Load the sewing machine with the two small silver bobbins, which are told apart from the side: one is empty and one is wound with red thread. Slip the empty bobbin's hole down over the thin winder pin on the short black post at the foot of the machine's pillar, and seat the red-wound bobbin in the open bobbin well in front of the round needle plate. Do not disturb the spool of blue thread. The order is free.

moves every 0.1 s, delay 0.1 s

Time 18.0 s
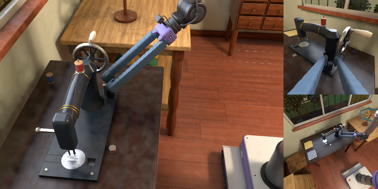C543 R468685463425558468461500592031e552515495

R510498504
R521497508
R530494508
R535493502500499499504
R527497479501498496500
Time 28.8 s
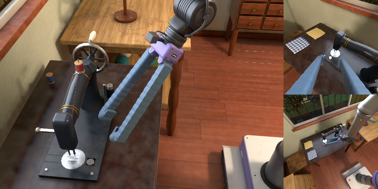C543 R477670393445578472455500589070e556480426

hold
hold
hold
hold
hold
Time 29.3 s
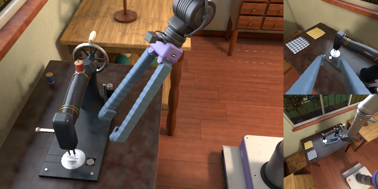C543 R477670393445579472455500589070e556480426

hold
hold
hold
hold
hold
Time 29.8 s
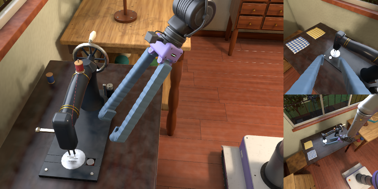C543 R477670393445579472455500589070e556480426

done
